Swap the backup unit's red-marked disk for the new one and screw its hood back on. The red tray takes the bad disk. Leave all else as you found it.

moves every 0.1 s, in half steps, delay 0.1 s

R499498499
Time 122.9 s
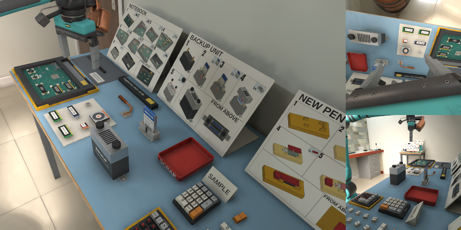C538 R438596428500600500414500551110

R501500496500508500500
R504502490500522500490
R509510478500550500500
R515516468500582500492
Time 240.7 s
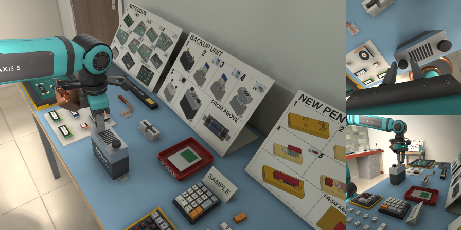C538 R455632397500600500540500408034

hold
hold
R499498499500508500500
R499498499500546500500
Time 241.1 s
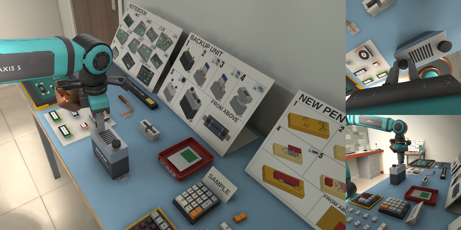C538 R455632397500600500541500409023

R499498499500592500500
R499498499500628500500
R499498499500644500500
R499498499500650500500
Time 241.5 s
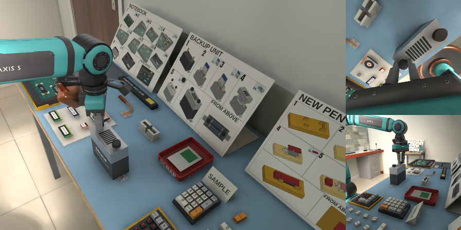C538 R455632397500600500494500400023

R499498499500652500500
R499498499500652500500
R499496499500652500500
R499496499500652500500
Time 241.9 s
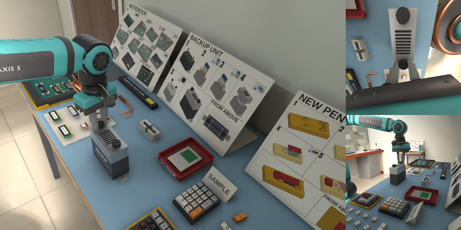C538 R455632397500600500422500437023

R499496499500652500500
R499496499500652500500
R499496499500652500500
R499496499500652500500
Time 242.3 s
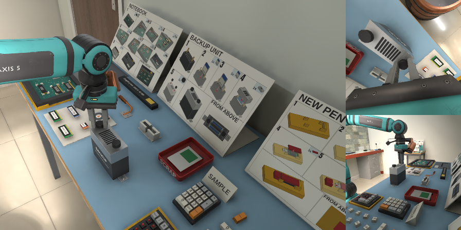C538 R455633397500600500400500506023

R499496499500652500500
R499496499500652500500
R499496499500652500500
R499496499500652500500
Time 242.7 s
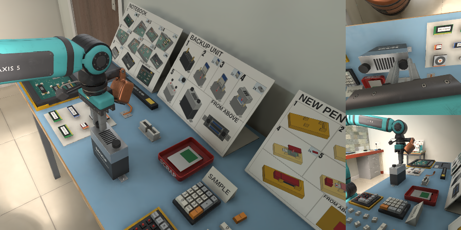C538 R455633397500600500446500584023

R499496499500652500500
R499496499500652500500
R499496499500652500500
R499496499500652500500
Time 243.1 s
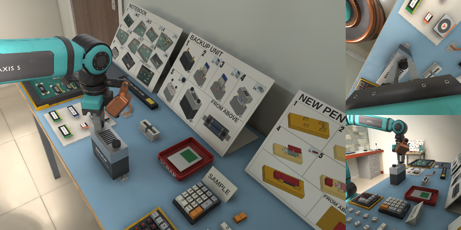C538 R455633397500600500526500596023

R499496499500652500500
R499496499500652500500
R499496499500652500500
R499496499500652500500
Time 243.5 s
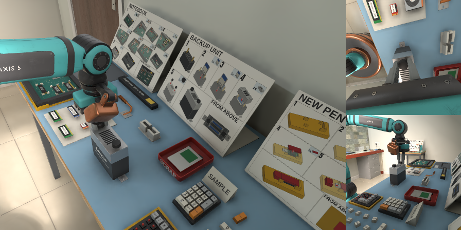C538 R455633398500600500589500545023

R499496499500644500500
R499496499500606500500
hold
R499496499500524500500
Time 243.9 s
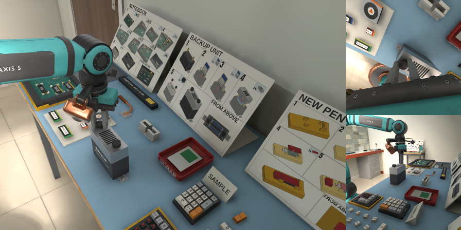C538 R455633398500600500598500479023

hold
hold
hold
R499496499500454500511
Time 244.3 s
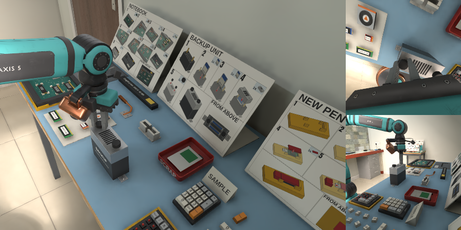C538 R455633398500600500595500469023

R499496499500408500500
R499496499500368500500
R499498499500354500500
R499498499501350499500
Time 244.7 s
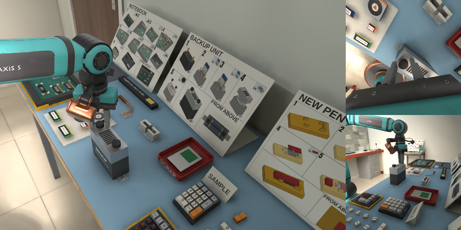C538 R455632397500600500599500516034

R499498499501348499500
R499498499501348499500
R499498499500348500500
R499498499500348500500
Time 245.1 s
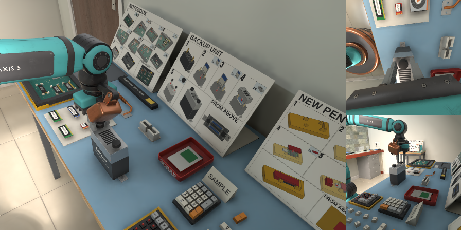C538 R455632397500600500554500584034

R499498499500348500500
R499498499500348500500
R499498499501348499500
R499498499501348499500
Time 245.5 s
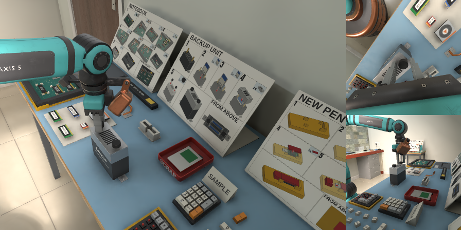C538 R455632398500600500474500596034

R499498499501348501500
R499496499500348500500
R499498499500348500500
R499498499500348500500
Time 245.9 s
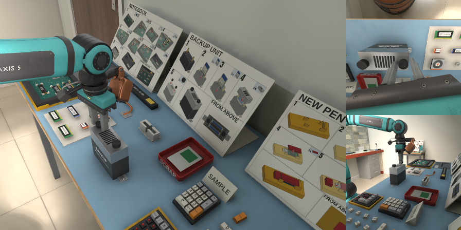C538 R455632398500600500411500545034

R499498499501348501500
R499498499501348501500
R499498499501348501500
R499498499500348500500
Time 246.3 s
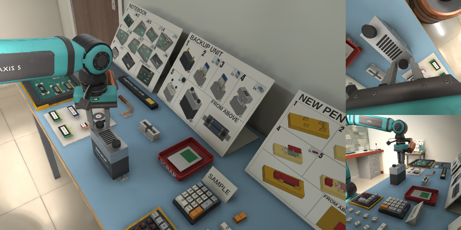C538 R455632398500600500407500464034

R499496499500348500500
R499498499500348500500
R499498499500348500500
R499498499500348500500
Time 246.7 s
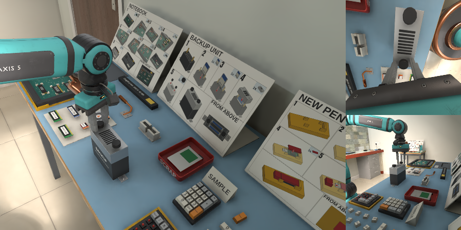C538 R455632398500600500455500411034

R499498499500356500500
R499498499500394500500
hold
hold
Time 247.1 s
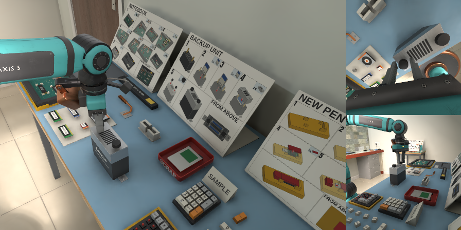C538 R455632397500600500535500407034

R499496499500494500466
hold
hold
hold
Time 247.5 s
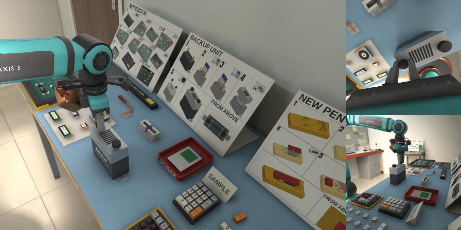C538 R455632397500600500541500409023

R499498499500508500500
R499498499500546500500
R499498499500592500500
R499498499500628500500
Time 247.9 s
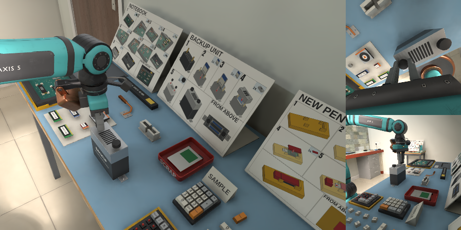C538 R455632397500600500530500405023

R499498499500644500500
R499498499500650500500
R499496499500652500500
R499496499500652500500
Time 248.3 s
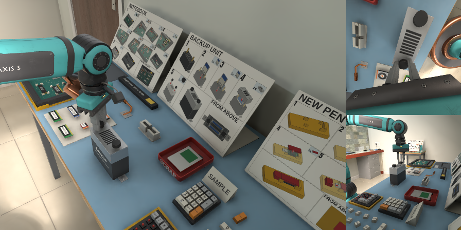C538 R455632397500600500454500411023

R499496499500652500500
R499496499500652500500
R499496499500652500500
R499496499500652500500
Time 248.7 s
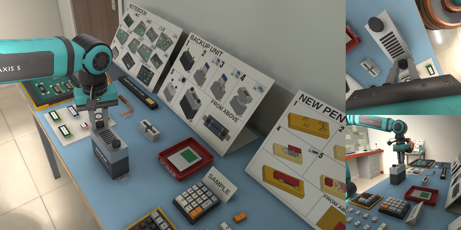C538 R455633397500600500403500475023

R499496499500652500500
R499496499500652500500
R499496499500652500500
R499496499500652500500
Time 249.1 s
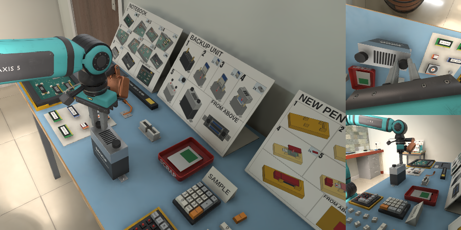C538 R455633397500600500416500555023

R499496499500652500500
R499496499500652500500
R499496499500652500500
R499496499500652500500
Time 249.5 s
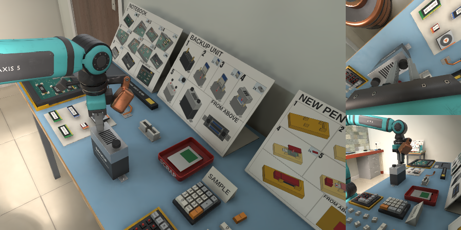C538 R455633397500600500495500600023

R499496499500652500500
R499496499500652500500
R499496499500652500500
R499496499500652500500
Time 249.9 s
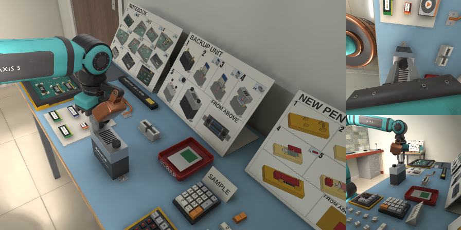C538 R455633397500600500563500577023

R499496499500652500500
R499496499500652500500
R499496499500644500500
R499496499500606500500
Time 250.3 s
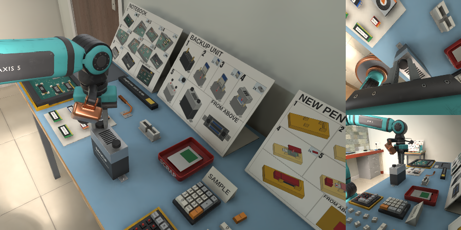C538 R455633397500600500600500495023

hold
R499496499500524500500
hold
hold
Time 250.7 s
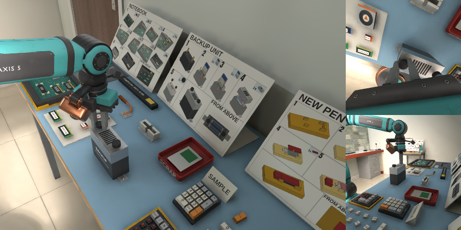C538 R455633397500600500595500469023

hold
R499496499500454500511
R499496499500408500500
R499496499500368500500
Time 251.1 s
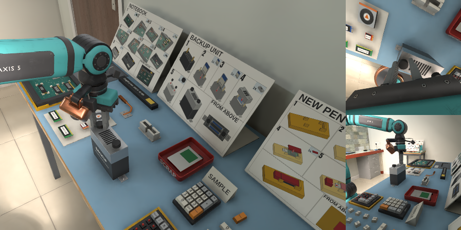C538 R455632397500600500598500479034

R499498499500354500500
R499498499500350500500
R499498499500348500500
R499498499500348500500
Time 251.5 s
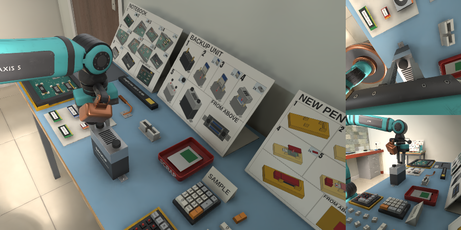C538 R455632397500600500578500563034

R499498499500348500500
R499498499501348499500
R499498499501348499500
R499498499503348500500
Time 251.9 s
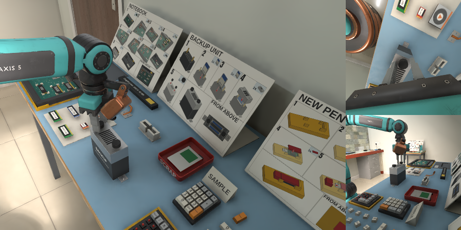C538 R455632397500600500505500600034

R499498499500348500500
R499498499500348500500
R499498499500348500500
R499496499500348500500
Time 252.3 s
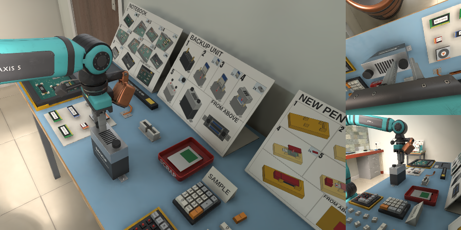C538 R455633398500600500437500577034

R499496499500348500500
R499498499501348501500
R499498499501348501500
R499498499501348501500
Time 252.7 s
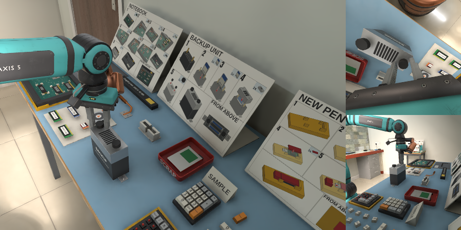C538 R455632397500600500400500494034

R499498499500348500500
R499498499500348500500
R499498499500348500500
R499498499500348500500
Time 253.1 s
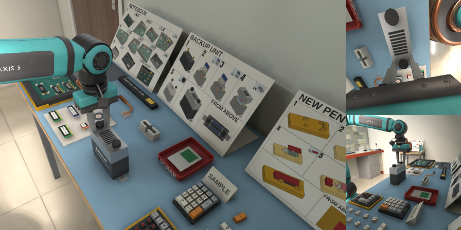C538 R455632397500600500437500422034

R499498499500348500500
R499498499500348500500
R499498499500356500500
R499498499500394500500
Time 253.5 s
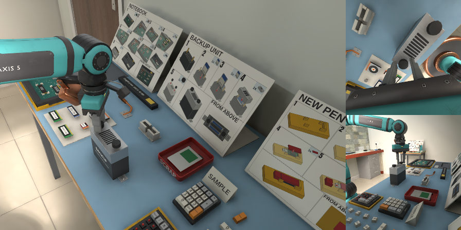C538 R455632397500600500515500401034

hold
R499496499500476500500
R499496499500494500466
hold
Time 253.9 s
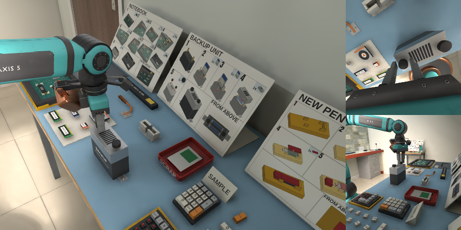C538 R455632397500600500541500409034

R499498499
hold
R499498499500508500500
R499498499500546500500
R499498499500592500500
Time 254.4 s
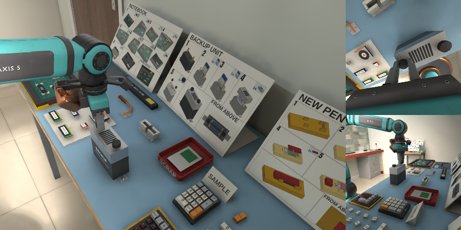C538 R455632397500600500540500408023

R499498499500628500500
R499498499500644500500
R499498499500650500500
R499498499500650500500
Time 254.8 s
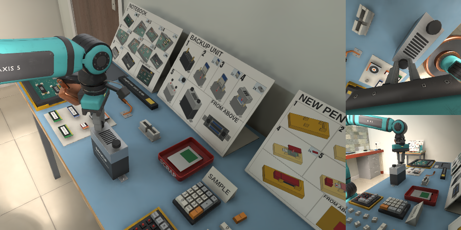C538 R455632397500600500484500401023

R499498499500652500500
R499498499500652500500
R499498499500652500500
R499498499500652500500
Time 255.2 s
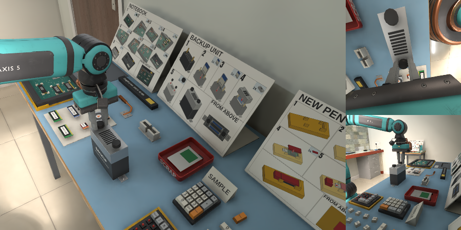C538 R455632397500600500416500446023

R499498499500652500500
R499498499500652500500
R499498499500652500500
R499498499500652500500
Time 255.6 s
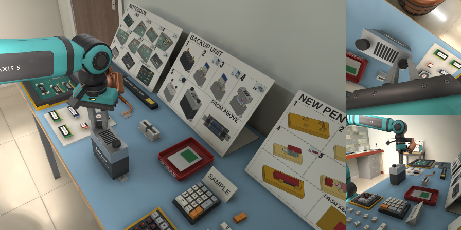C538 R455632397500600500403500526023

R499498499500652500500
R499498499500652500500
R499498499500652500500
R499498499500652500500
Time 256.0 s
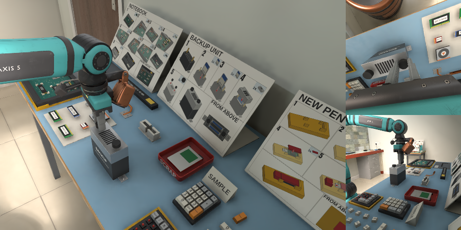C538 R455632397500600500464500593023

R499498499500652500500
R499498499500652500500
R499498499500652500500
R499498499500652500500
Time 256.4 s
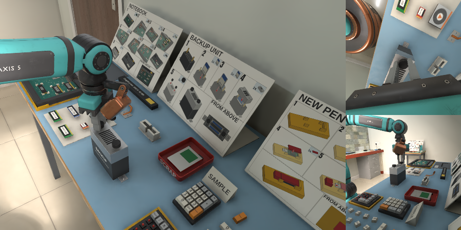C538 R455632397500600500546500589023

R499498499500652500500
R499498499500652500500
R499496499500652500500
R499496499500644500500
